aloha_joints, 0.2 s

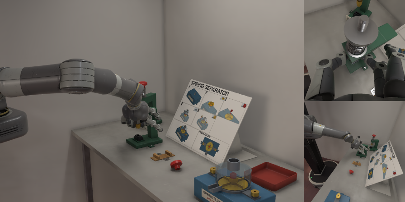R joints 79 80 71 106 123 -33 -112, 672 -143 919, 54 41 -73, 63 -77 4, 20, tips 0 -24 175, 30 95 177, 0 19 177, -30 99 175. Torso joints 817. Base. Camera -626 -1369 1528, 72 64 -27, 65 -76 -3
[1.383, 1.389, 1.236, 1.844, 2.153, -0.568, -1.960, 0.13, 0.000, -0.024, 0.175, 0.030, 0.095, 0.177, 0.000, 0.019, 0.177, -0.030, 0.099, 0.175, 0.817, 0.000, 0.000, 0.000]

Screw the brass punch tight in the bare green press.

[1.384, 1.391, 1.238, 1.838, 2.160, -0.574, -1.960, 0.04, 0.000, -0.023, 0.175, 0.030, 0.094, 0.177, 0.000, 0.018, 0.177, -0.030, 0.098, 0.175, 0.817, 0.000, 0.000, 0.000]
